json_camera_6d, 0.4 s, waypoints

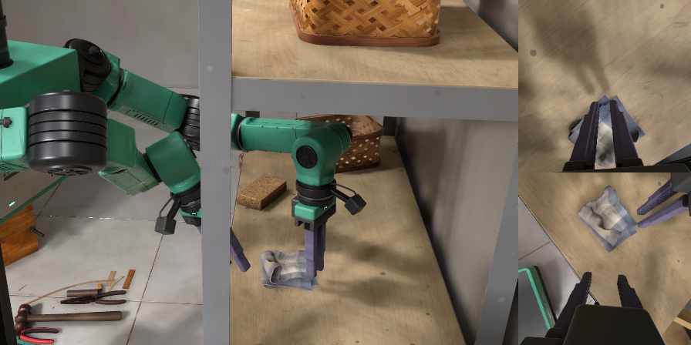R -44 157 1172, 41 80 44, 70 3 -72, 38. L 102 172 1218, 2 91 41, -56 35 -75, 15. Camera 1312, 3 -90 -44
{"right": {"position": [-0.044, 0.157, 1.172], "rotation": [0.585, -0.600, 0.545, 0.697, 0.029, -0.716], "gripper": 0.038}, "left": {"position": [0.102, 0.172, 1.218], "rotation": [0.829, 0.210, -0.518, -0.558, 0.351, -0.752], "gripper": 0.015}}

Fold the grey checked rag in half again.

{"right": {"position": [-0.019, 0.145, 1.192], "rotation": [0.262, -0.508, 0.820, 0.872, -0.241, -0.427], "gripper": 0.038}, "left": {"position": [0.104, 0.179, 1.211], "rotation": [0.804, 0.236, -0.546, -0.594, 0.340, -0.729], "gripper": 0.015}}
